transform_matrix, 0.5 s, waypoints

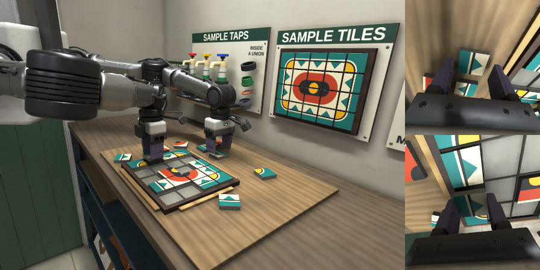R 430 -132 59, 0 0 -100, 57 -82 0, 47. L 643 -62 49, 0 -1 -100, -81 -59 1, 60. Base. Camera 556 -833 352, 4 95 -32, 100 -3 2
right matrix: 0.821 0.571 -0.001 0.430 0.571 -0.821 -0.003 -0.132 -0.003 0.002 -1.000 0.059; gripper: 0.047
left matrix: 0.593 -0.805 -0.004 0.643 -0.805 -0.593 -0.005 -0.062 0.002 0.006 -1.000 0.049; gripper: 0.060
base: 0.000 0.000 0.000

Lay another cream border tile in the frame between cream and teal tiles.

right matrix: 0.821 0.571 -0.001 0.428 0.571 -0.821 -0.004 -0.131 -0.003 0.002 -1.000 0.048; gripper: 0.038
left matrix: 0.593 -0.805 0.005 0.643 -0.805 -0.593 -0.004 -0.062 0.006 -0.002 -1.000 0.040
